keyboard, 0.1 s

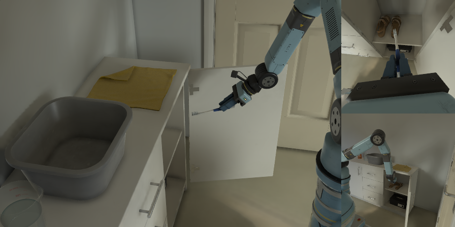R 178 1015 1462, -74 67 5, 0 -7 100, 14. Camera 1292, -3 58 81, 100 4 0

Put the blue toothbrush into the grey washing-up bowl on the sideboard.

> a2 r25 s3 q2 l1 x14
